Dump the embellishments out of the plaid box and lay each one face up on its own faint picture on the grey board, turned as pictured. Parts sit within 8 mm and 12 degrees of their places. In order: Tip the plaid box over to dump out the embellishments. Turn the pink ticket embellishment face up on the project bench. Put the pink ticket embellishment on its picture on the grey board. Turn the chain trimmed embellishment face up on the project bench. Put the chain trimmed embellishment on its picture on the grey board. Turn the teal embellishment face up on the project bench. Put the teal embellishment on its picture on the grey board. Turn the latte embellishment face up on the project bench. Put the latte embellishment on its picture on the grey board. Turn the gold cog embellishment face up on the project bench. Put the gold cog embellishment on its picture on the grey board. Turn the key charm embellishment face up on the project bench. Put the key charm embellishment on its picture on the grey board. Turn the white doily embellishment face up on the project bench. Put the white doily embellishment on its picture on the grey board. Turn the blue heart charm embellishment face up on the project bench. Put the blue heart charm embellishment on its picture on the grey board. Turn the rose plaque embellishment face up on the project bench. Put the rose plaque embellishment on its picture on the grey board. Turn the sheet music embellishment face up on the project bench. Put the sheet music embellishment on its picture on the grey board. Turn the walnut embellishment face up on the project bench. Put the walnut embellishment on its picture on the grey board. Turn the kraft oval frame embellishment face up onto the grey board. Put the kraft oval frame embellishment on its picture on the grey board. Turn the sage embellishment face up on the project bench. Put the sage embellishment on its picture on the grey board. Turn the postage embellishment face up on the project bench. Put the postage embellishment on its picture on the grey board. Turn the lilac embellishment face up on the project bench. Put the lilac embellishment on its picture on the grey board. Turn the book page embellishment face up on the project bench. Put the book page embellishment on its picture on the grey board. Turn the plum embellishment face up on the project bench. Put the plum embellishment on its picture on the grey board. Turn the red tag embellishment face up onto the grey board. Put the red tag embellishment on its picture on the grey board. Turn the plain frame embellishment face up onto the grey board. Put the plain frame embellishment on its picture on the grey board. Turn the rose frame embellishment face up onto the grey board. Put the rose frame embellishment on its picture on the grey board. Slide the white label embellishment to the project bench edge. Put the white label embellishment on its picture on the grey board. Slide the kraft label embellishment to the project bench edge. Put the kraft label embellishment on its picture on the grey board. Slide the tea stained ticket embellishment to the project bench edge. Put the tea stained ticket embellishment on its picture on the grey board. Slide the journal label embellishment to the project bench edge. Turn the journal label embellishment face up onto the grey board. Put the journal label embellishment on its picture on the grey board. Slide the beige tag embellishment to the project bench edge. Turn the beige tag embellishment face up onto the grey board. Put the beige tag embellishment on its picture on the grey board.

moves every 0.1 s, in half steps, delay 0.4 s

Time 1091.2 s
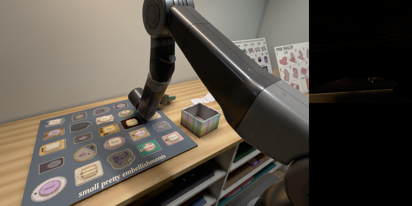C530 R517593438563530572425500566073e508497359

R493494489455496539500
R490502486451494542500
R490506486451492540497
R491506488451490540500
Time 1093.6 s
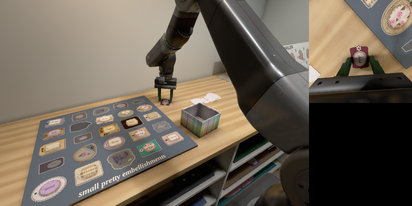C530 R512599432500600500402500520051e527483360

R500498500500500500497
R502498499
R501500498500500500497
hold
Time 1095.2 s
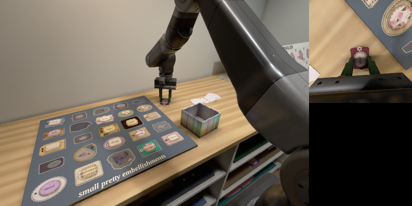C530 R512598432500600500402500519036e527483361

hold
R501498498
hold
hold
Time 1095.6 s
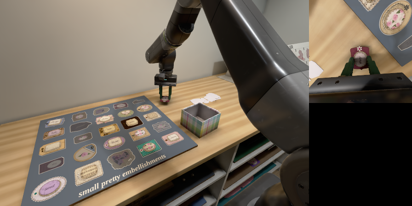C530 R512594432500600500402500519036e527481359

R502498499
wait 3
R488488495500506500500
R471478491500514500500
R438476485502530499500
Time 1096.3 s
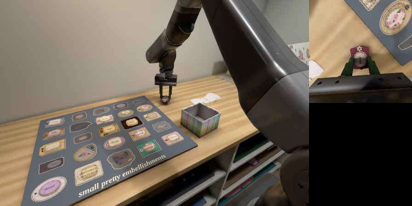C530 R513594432500600500402500519036e528481359

R405478478500546500500
R385484473500556500500
R377490473500560500500
R372494472500562500500
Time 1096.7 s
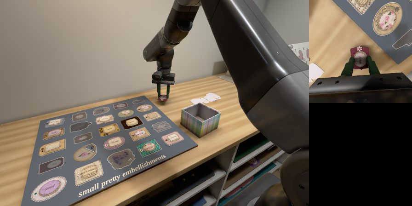C530 R505591431500600500405500531036e524480357

R374498471500562500500
R379506472501560502500
R390516476501556502500
R427530482500538500500
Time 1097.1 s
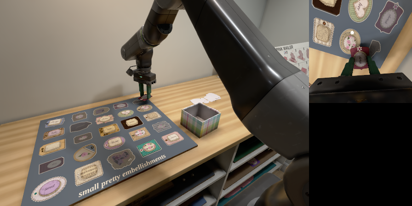C530 R478589425500600500428500570036e511483352

R467540492500518500500
R491530498501508502500
R499514498501502502508
R501504498
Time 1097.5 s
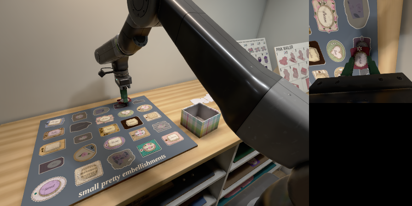C530 R456591420500600500458500591036e501490349

hold
hold
hold
hold
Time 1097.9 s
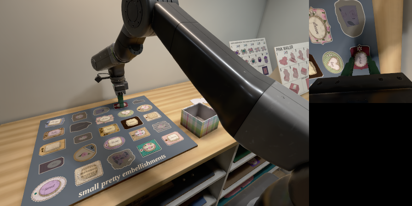C530 R454597420500600500463500593041e497496350

hold
hold
R504500501
hold
R502498499
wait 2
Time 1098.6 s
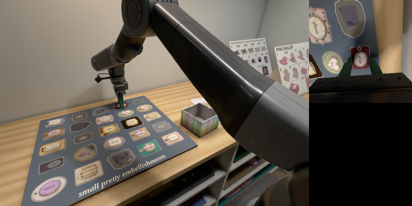C530 R454597420500600500463500593044e497496350

R510484499
R523470502501500502531
R556462508499500504500
R589462514496498507500
R612470518496498509500
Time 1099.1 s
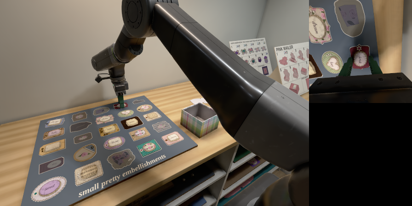C530 R454597420500600500463500593044e497496350

R621480519496498509500
R623486519496496509500
R623488519494496510500
R623490519494498510500
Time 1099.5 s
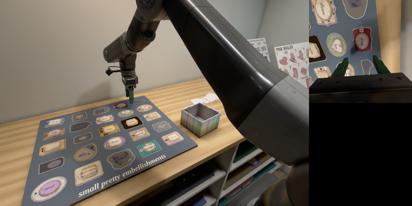C530 R472589423495600498462500593075e509484351

R623492519496498507500
R623492517496498507500
R623492517496498509500
R623492517496498509500
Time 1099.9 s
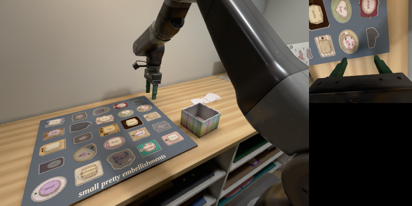C530 R499586428487599494460500592075e526477355

R623492519496498507500
R623494519494498508500
R623496519494496510500
R623498517496498509500
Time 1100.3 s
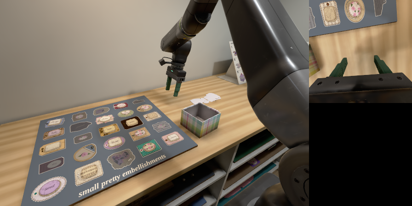C530 R523585431481598491459500591075e538476359

R620502516496498507500
R612512516496498507500
R599522515496498507500
R567526509
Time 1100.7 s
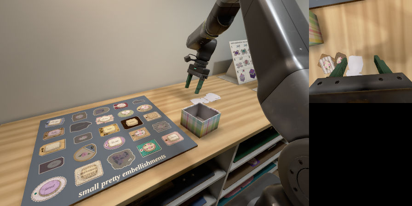C530 R551584436474596487457501590075e554478364

R532526502
R508516498500500500500
hold
R499498498
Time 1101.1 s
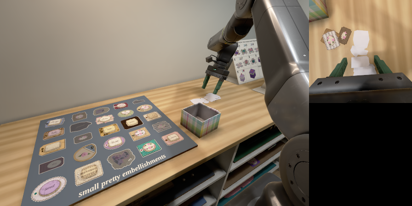C530 R575588440469594483455501589075e570486370

hold
hold
hold
R497498497
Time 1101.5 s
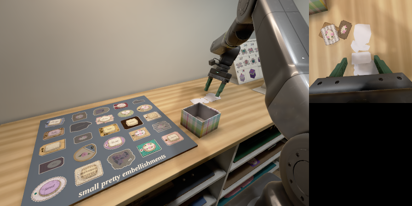C530 R577591440469593483455501589075e572490372

R495498497
hold
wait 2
R497510497502502501500
R495522497502506501500
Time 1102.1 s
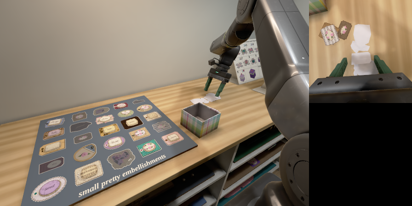C530 R576591440469593483455501589075e572490372

R493528498502506501500
R493528498502504501500
R497520497
R499510496
R499504498
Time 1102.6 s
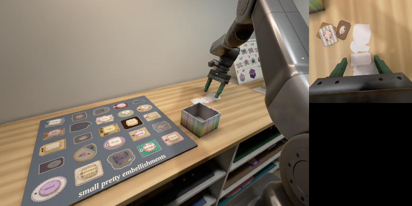C530 R576594440468593485457500590075e572490372

hold
hold
hold
R499498498500502500497
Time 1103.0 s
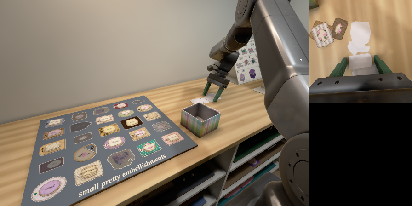C530 R575599440467593486459499591075e572492374

R499498498500502500496
hold
R499498496500500500497
hold
R499496498500500500497
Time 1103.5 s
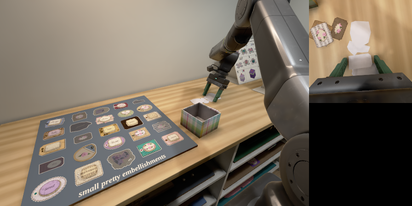C530 R575599440467593486460499591074e572492374

hold
R499498498502500499497
hold
hold
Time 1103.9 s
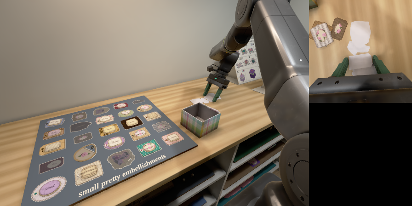C530 R575599440467593486460499591066e572492374

R499492498
R499482498
R499474498
R499472498
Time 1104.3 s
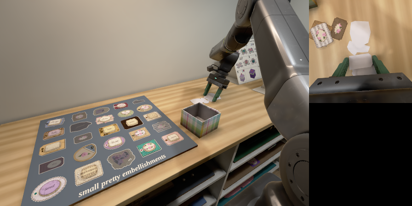C530 R575599440467593487460499591065e572492373

R499478498
hold
hold
hold
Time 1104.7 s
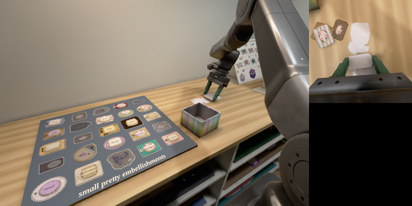C530 R575595440467593487460499591065e572489372

R499498496
R499496496500500500496
R494484493501498498508
R484472488504498491500
R459466472512498474500
R436468455520498457500
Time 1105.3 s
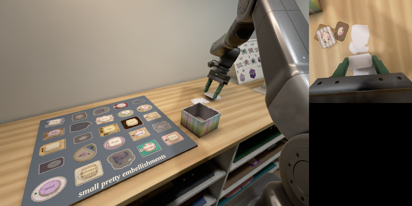C530 R575593440467593487460499591065e572489372

R422474442523498448500
R418484441525498446500
R418492441525498446500
R418496441525496446500
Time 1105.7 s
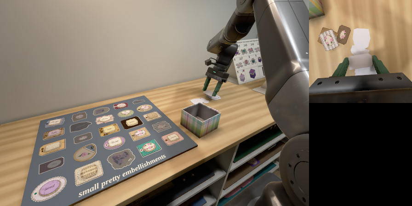C530 R569588436480598492458499591065e561476363

R418498441527496445500
R416500442527498445500
R419504443527498445500
R421508443529498447500
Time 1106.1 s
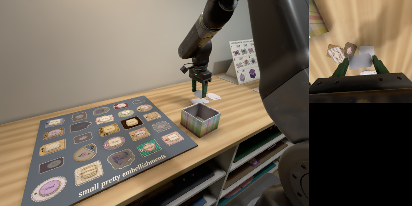C530 R551585423521597511456500590066e540465348

R421514444530496449500
R426522449526496452500
R451536465516500467500
R479546483509500485500
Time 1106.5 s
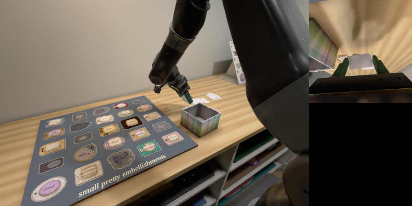C530 R535586412554580527454501589066e523467343

R492534492
R490516492500500500500
R487506491
R487504491500500500516
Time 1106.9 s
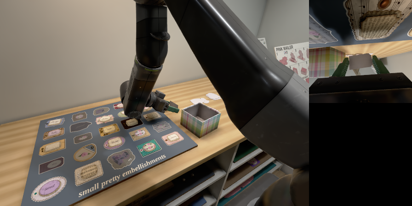C530 R519591401576550541452500588066e500482341

R492502494
hold
hold
hold
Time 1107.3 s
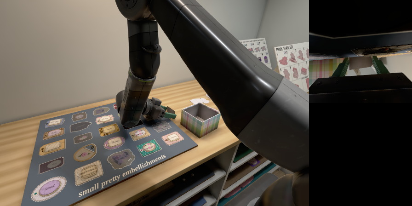C530 R516596399577548542452500588066e495487341

hold
hold
hold
R502496499499500502500
R502488499491500515500
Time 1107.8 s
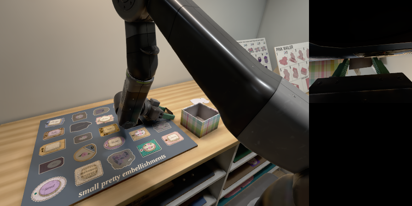C530 R515597399577548542452500588066e495488341

R502482499485500529497
R503482497476502544500
R501488496471502553500
R499494496468500558500
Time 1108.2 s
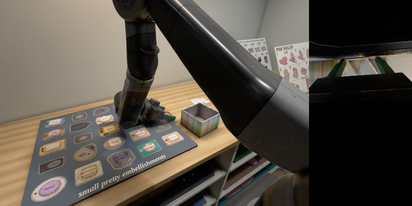C530 R515596399576550542452500588082e497485340

R498498499468500558500
R498498499470500558497
R498500499469500556500
R499500496474500548500
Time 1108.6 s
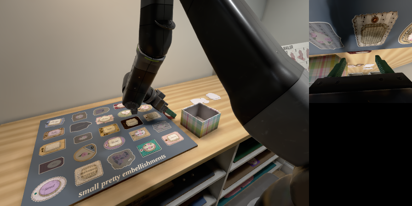C530 R515593398553580528452500588080e511469337

R497500497479500539500
R499500496487500522500
R499500498496500507500
R499500496500500500497
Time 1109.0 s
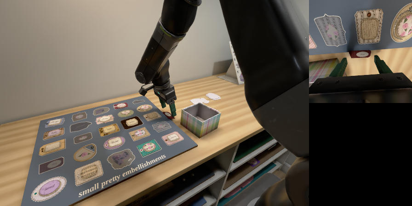C530 R514593398514599507452500588076e525463339

R501498498500500500500
R501498498
hold
hold
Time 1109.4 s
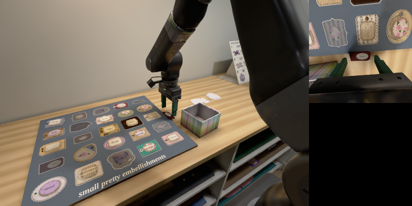C530 R514593398500600500452500588076e528463341

hold
hold
hold
hold
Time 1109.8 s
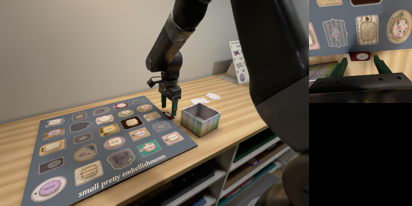C530 R514593398500600500452500588073e528463341

R502500499
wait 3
R499508498
R497518497
R497520497500498500500
R499518498
R499514498
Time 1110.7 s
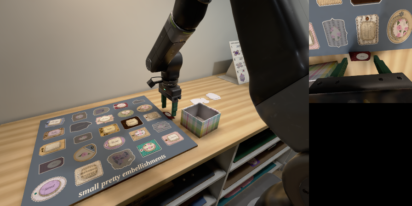C530 R514594398500600500452500588073e528463341

R499508498
R501502498
hold
hold
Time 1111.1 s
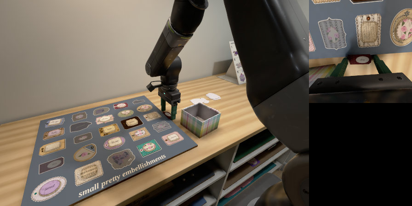C530 R514598398500600500451500587073e526465343

R500498500500500500497
R499498498500500500496
hold
hold
R502500499500500500497
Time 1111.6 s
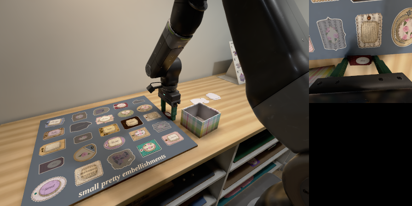C530 R514599398500600500451500587073e526466344

hold
R500498500500500500497
R499498498
R501498498
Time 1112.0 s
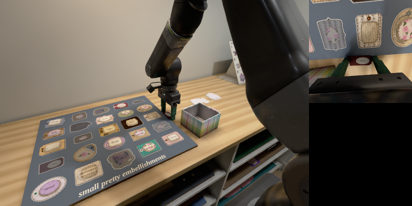C530 R514599398500600500451500587066e526466344

R501488498
R501478498
R499474498
R500476500
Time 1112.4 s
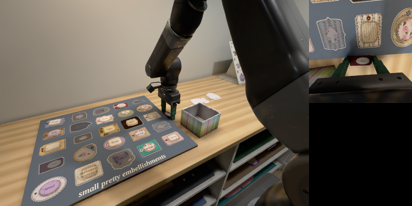C530 R514599398500600500451500587066e526466344

R500484500
hold
hold
R492488492502504499500
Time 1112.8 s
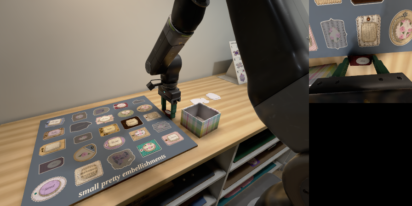C530 R514595398500600500451500587066e527463341

R476476481502512499500
R448474460501524498500
R422478442502536493500
R405484430502542491500
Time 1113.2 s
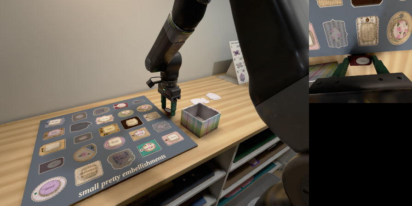C530 R513593398500600500452500588066e527463340

R397490426502546493500
R395494425502548493500
R395498425500548494500
R395498425498548492500
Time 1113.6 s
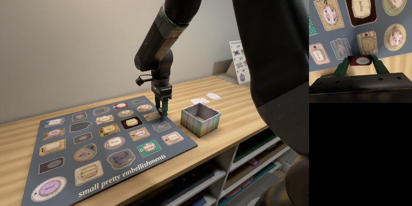C530 R503589390503600501468500595066e523460333

R395498425498550492500
R395498425498550494500
R397498424498548494500
R397498424496548493500
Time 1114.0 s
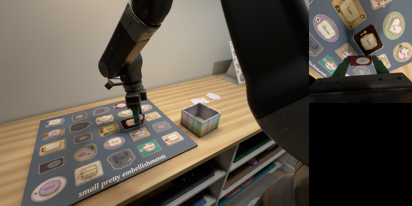C530 R476588371510599500507499600066e507462320

R397500424494548493500
R397502426495548495500
R397502426495548495500
R400508427495548495500
